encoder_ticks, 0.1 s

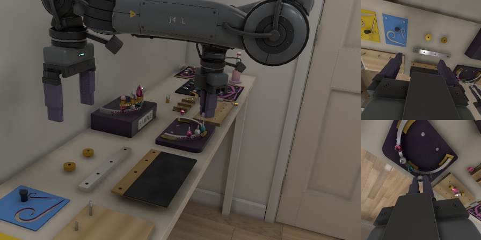R joints 0 23 -47 98 -59 -72 58, 233 -92 892, 0 0 -100, 76 -64 0, 14. L joints -1 0 4 99 -2 -98 -2, 426 269 991, 0 0 -100, 0 -100 0, 94. Torso joints 677. Base. Camera 29 817 1247, 27 -88 -38, -94 -33 8
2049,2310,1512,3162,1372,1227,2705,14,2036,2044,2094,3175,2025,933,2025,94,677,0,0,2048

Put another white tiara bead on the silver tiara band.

2057,2317,1495,3154,1396,1239,2696,0,2036,2044,2094,3175,2025,933,2025,94,677,0,0,2048
